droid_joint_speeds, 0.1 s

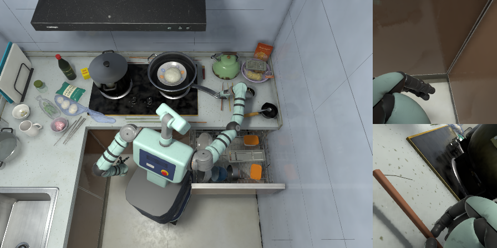R joints 88 37 -32 45 135 -117 -47, 673 -153 820, 9 8 -99, -30 95 5, 0, tips 15 31 90, 16 47 91, 6 38 55. L joints -44 25 -21 92 99 44 42, 34 389 436, 79 8 -61, 48 -70 53, 81, tips 13 10 103, 18 -89 104, 3 -89 105. Torso joints 102. Base. Camera -290 -319 2390, 38 18 -91, 43 -90 0

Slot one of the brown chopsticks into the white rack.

[0.00, 0.03, 0.00, 0.05, 0.03, -0.02, 0.04, 1.00, 0.000, 0.000, 0.000, 0.000, 0.000, 0.000, 0.000, 0.000, 0.000, 0.00, 0.00, 0.00, 0.00, 0.00, 0.00, 0.00, 0.00, 0.000, 0.000, 0.000, 0.000, 0.000, 0.000, 0.000, 0.000, 0.000, 0.000, 0.000, 0.000, 0.00]
